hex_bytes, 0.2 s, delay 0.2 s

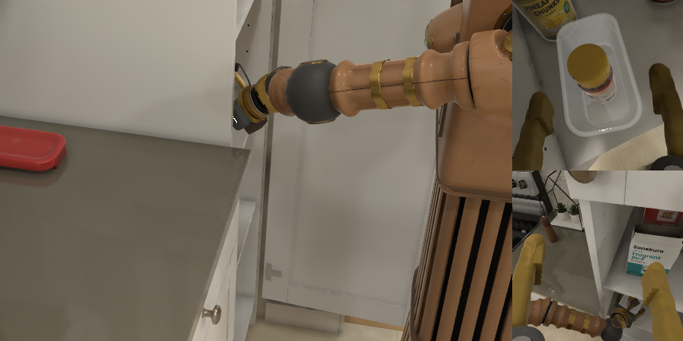R 99 391 1336, -91 35 -21, -9 32 94, 100. L -54 897 1411, -67 67 32, 43 0 90, 100. Camera 1768, 3 58 82, 100 -4 0

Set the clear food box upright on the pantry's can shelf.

80080080080080080000074185566F7837F686C000
